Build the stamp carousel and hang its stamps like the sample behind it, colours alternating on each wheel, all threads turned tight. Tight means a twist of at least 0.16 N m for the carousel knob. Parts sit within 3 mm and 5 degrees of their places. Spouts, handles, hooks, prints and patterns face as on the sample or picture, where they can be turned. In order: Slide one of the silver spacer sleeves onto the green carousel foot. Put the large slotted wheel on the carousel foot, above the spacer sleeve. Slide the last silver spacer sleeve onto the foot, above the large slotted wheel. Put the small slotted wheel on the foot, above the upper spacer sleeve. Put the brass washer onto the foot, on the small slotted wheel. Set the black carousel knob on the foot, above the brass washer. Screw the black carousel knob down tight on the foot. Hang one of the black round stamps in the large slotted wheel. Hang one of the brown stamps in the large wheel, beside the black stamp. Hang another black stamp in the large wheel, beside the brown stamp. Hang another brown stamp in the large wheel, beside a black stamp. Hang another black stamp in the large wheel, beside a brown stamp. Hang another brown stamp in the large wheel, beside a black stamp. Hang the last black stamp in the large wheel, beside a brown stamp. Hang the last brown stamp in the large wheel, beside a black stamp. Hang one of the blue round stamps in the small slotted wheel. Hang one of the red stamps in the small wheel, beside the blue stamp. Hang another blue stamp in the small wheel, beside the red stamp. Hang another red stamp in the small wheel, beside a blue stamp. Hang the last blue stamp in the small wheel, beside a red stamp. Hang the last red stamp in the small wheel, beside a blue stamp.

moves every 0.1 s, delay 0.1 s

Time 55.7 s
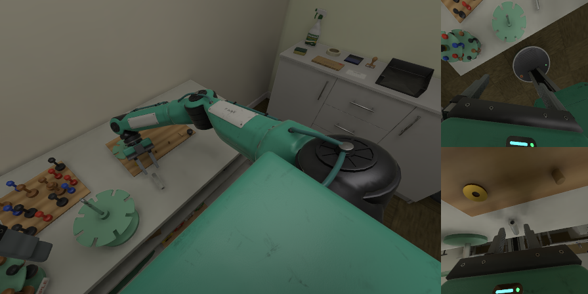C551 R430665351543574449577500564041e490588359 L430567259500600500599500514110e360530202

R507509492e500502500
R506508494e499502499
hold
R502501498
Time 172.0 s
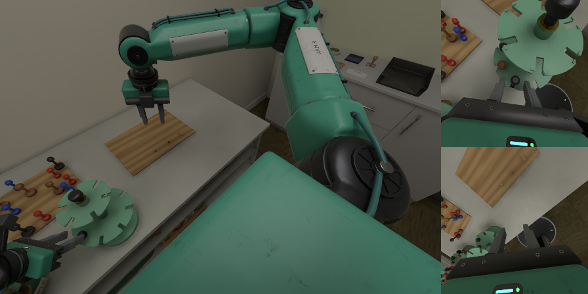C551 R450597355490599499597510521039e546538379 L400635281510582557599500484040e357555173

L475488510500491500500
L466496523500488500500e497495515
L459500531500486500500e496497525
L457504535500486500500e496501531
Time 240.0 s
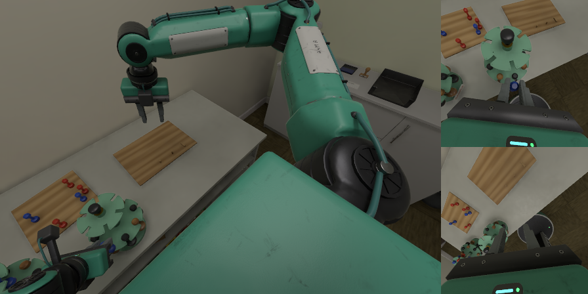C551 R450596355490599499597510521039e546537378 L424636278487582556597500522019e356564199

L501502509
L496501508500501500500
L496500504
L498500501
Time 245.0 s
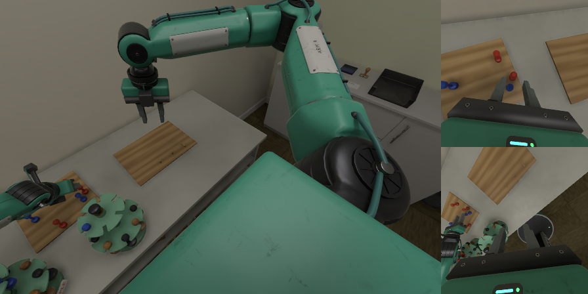C551 R450596354490599499597510521039e546537378 L353666334478582553592500539037e363571225

L501499499
hold
hold
hold
L500505502
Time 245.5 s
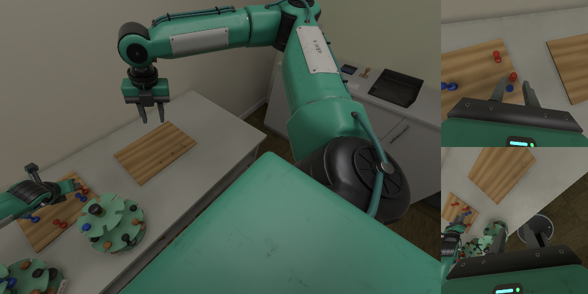C551 R450596354490599499597510521039e546537378 L353667334478582553592500539037e363571226

L498511506
L496516508
L495516509
L496515509
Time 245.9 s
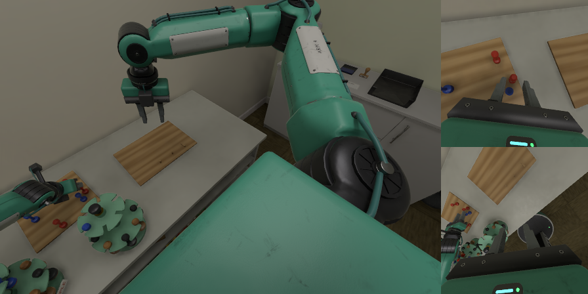C551 R450596354490599499597510521039e546537378 L352671337478582553592500539037e365574229

L497514508
L498510505
L499506503
L499503501
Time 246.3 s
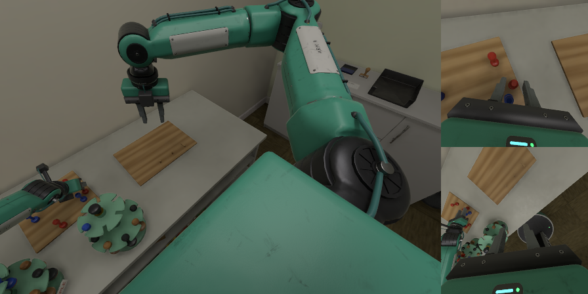C551 R450596354490599499597510521039e546537378 L350677340478582553592500539037e369579234

hold
hold
L501498498500500500478
hold
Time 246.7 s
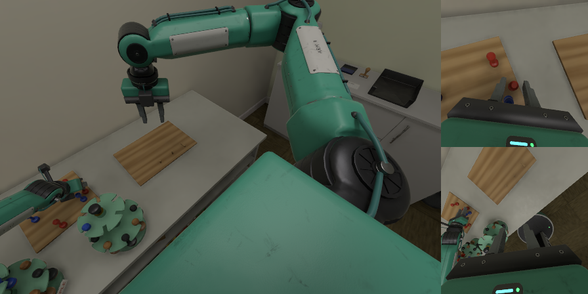C551 R450596354490599499597510521039e546537378 L350678341478582553592500539037e369579235

hold
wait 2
L501499499500500500495
hold
hold
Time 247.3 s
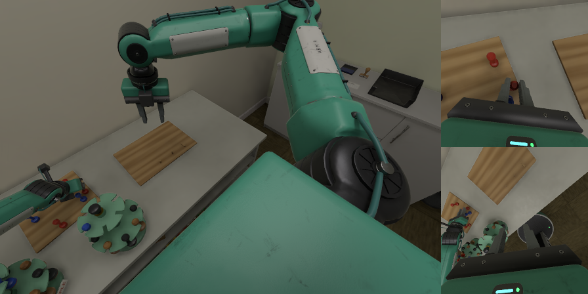C551 R450596354490599499597510521039e546537378 L349678341478582553592500539019e369579235

L501499498
hold
hold
hold
L501499497
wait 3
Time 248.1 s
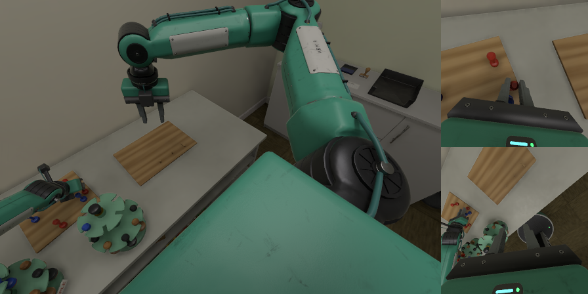C551 R450596354490599499597510521039e546537378 L350678341478582553592500539019e369579235

L501489498
L503478499
L508465500500501500500e493476497
L515457500e492471496
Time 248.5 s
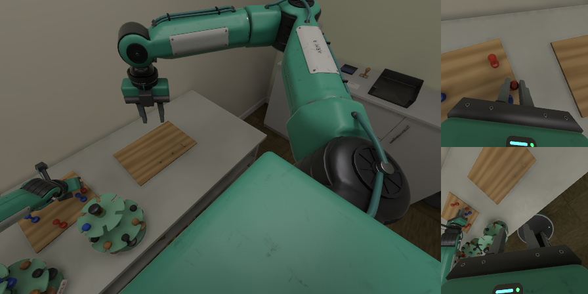C551 R450596354490599499597510521039e546537378 L350674341478582553592500539019e368577234

L521451501500502500500e493468496
L525450502500502500500
L528451502500502500500
L530453499500502500500
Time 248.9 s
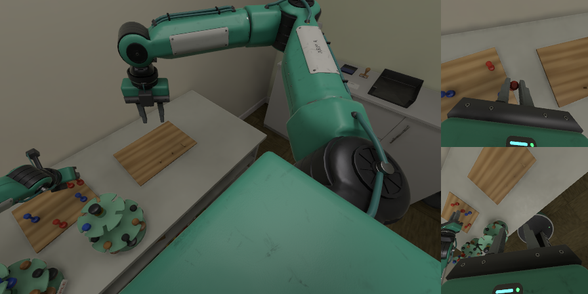C551 R450596354490599499597510521039e546537378 L357655342479582554593500537019e364563231

L531455494500503500500
L534457488500503500500
L537462482500502499500
L538466477500502499500
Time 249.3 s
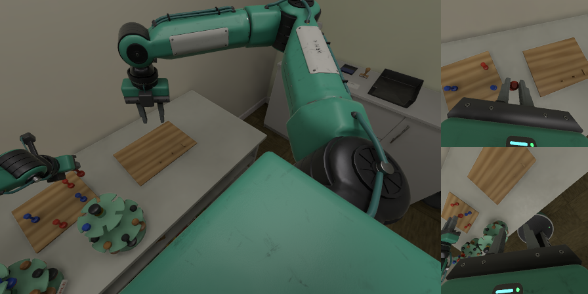C551 R450596354490599499597510521039e546537378 L370637340480582554594501533019e363551227

L539472473500503500500
L540476469e497482485
L541479467500502500500
L540480466500502500500
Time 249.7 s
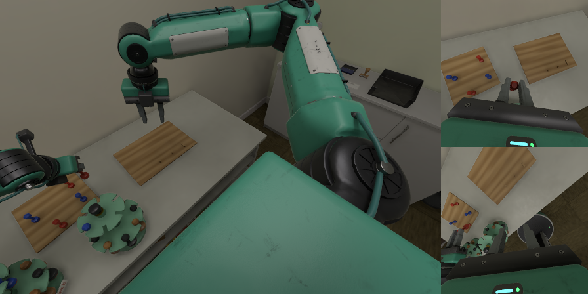C551 R450596354490599499597510521039e546537378 L387624330482581555595500530019e361543220

L540480466500502499500
L540481466499502499500
L541481466499503500500
L540484464500503500500e501487494
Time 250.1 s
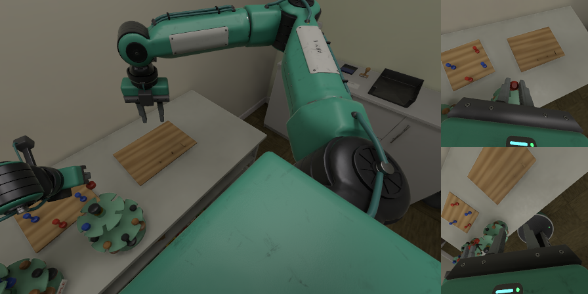C551 R450595354490599499597510521039e546537378 L403615316484582556596500528019e360538215

L538491461500502500500e500493495
L535500459500502500500e499501497
L528514458500503500500
L519526458499503500500
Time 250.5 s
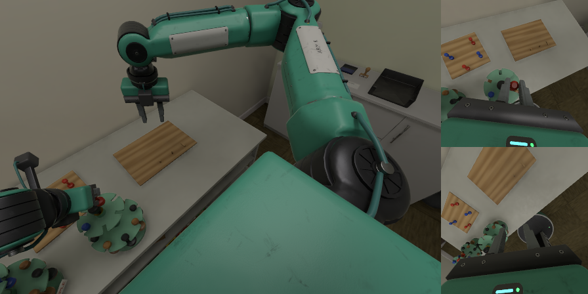C551 R450595354490599499597510521039e546537378 L419611300486581556597500524019e360535212

L510535461499503500500
L504539466
L500537472500502500500
L499531479
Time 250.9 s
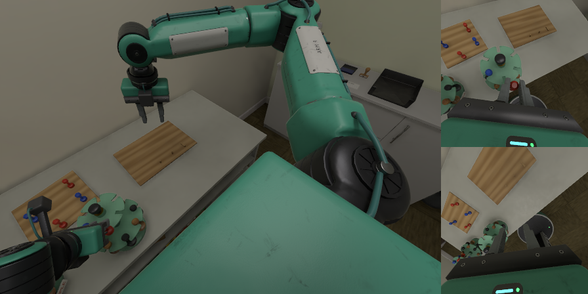C551 R450596355490599499597510521039e546537378 L424625285488582556598501520019e357547207

L497523490500501500500
L495516499
L493509505
L494503508
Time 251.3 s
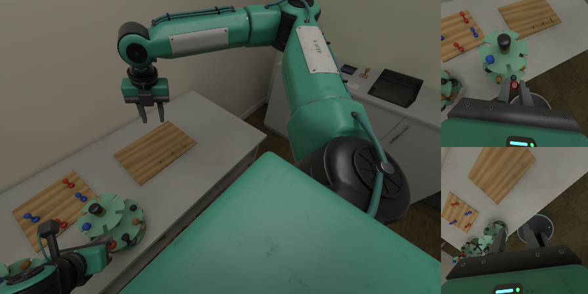C551 R450596355490599499597510521039e546537378 L423635280489582557598500519019e356556203

hold
hold
L501499499
hold
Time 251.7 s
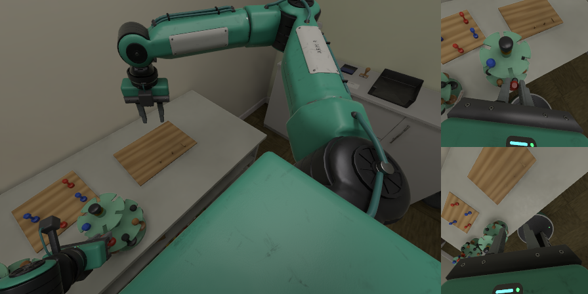C551 R450596355490599499597510521039e546537378 L421636282489582557598500519019e356556203

hold
hold
hold
L500499500
L500500500e500496502
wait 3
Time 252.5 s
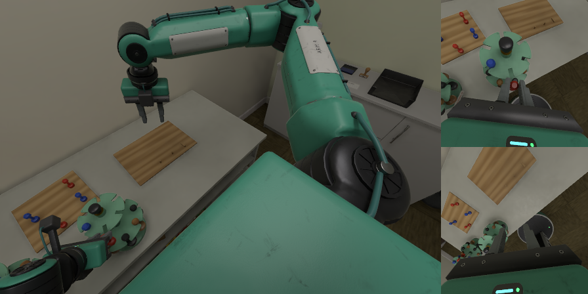C551 R450596355490599499597510521039e546537378 L421637282489582557598500519019e356555203

L497499506
L493500512
L490500516
L490500515
